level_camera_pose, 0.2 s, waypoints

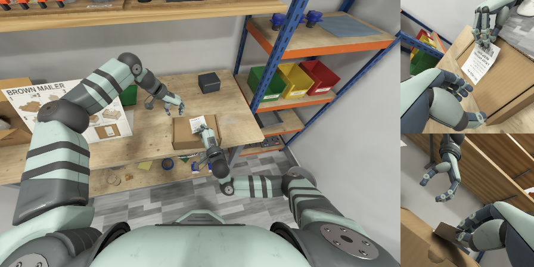R 0 536 375, -35 51 79, -5 -85 52, 0, tips 13 36 104, 21 43 105, 5 47 104, -8 36 47. L -118 494 445, -11 99 -1, -97 -11 -22, 39, tips 13 -14 104, 18 -65 106, 3 -65 106, -10 -66 102. Base. Head 0 56. Camera 1543, 0 83 56, 100 0 0
R500634344465551579495415552000t500500500i500500500m500500500r500500500 L470624361489599499403489478039t500500500i500500500m500500500r500500500 B500500500 E500500

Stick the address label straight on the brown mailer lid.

R500635343465551579496415553000t503508497i498493497m500497498 L470624361489599499403489477039
